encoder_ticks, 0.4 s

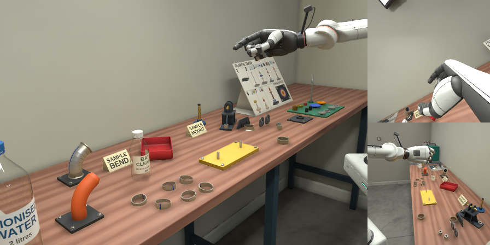R joints 10 -31 129 -36 2 110, 606 -48 416, 86 42 -29, 47 -88 11, 46, tips 22 20 177, 22 113 178, 9 62 106, -14 57 94, -30 56 85. Torso joints 506. Base. Camera 713 1228 525, 10 -95 -29, -100 -9 -4
2161,1694,3520,1633,2072,3300,46,22,20,177,22,113,178,9,62,106,-14,57,94,-30,56,85,506,0,0,2048

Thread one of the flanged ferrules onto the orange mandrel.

2183,1706,3534,1584,2019,3327,33,22,27,176,22,104,178,9,62,103,-14,57,92,-30,56,83,506,0,0,2048
